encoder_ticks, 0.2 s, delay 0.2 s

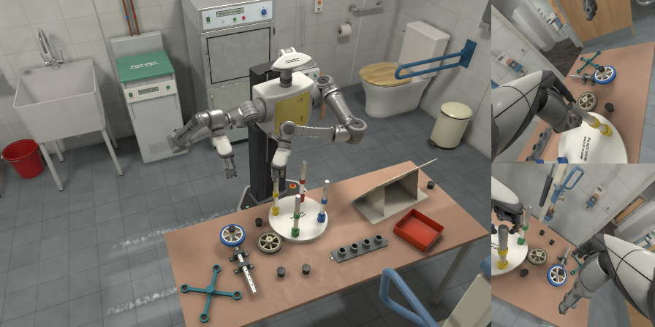R joints -23 73 69 125 -94 99 -158, 331 -497 1093, 5 -1 -100, 98 -17 5, 104, tips 9 -10 133, 25 112 135, 7 113 135, -11 113 131. L joints 89 4 -69 110 49 -83 73, 422 -301 1001, 3 -4 -100, -65 76 -5, 15, tips 15 -29 133, 17 -71 135, 7 -48 68, -11 -46 60. Torso joints 650. Base. Camera 1473 -1021 2207, -66 35 -66, 50 87 -3
1781,2880,2833,3470,978,3178,254,104,9,-10,133,25,112,135,7,113,135,-11,113,131,3059,2096,1265,3305,2605,1099,2875,15,15,-29,133,17,-71,135,7,-48,68,-11,-46,60,650,0,0,2048

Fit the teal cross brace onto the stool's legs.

1781,2881,2834,3469,978,3178,254,104,9,-10,133,25,112,135,7,113,135,-11,113,131,3063,2098,1269,3305,2611,1098,2874,27,14,-22,133,16,-80,135,7,-48,78,-11,-44,70,650,0,0,2048
